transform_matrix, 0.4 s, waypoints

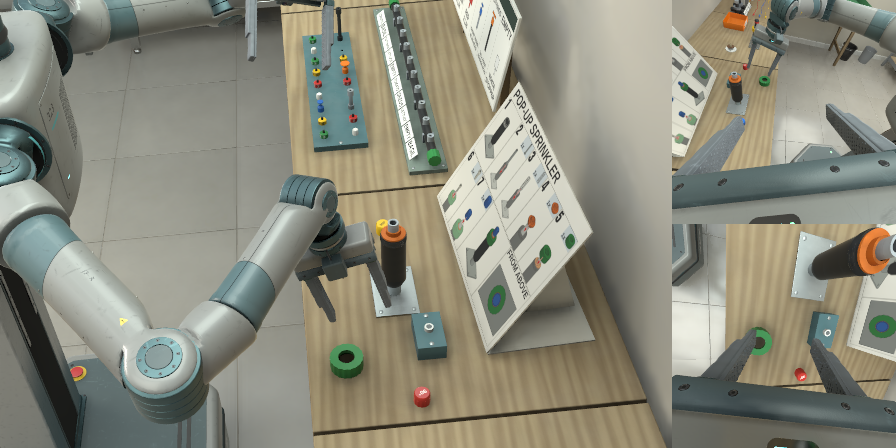R 605 -310 113, 26 3 -97, 97 -3 25, 85. L 537 93 351, -11 -81 -58, -95 -9 31, 128. Camera 522 -1356 1258, 4 74 -67, 99 -10 -5
right matrix: 0.021 0.967 0.255 0.605 0.999 -0.030 0.034 -0.310 0.041 0.254 -0.966 0.113; gripper: 0.085
left matrix: 0.303 -0.947 -0.108 0.537 -0.581 -0.094 -0.808 0.093 0.756 0.307 -0.579 0.351; gripper: 0.128

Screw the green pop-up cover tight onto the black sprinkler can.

right matrix: -0.286 0.958 -0.003 0.578 0.958 0.286 0.002 -0.344 0.003 -0.002 -1.000 0.052
left matrix: 0.302 -0.947 -0.107 0.537 -0.581 -0.094 -0.809 0.093 0.756 0.306 -0.579 0.351
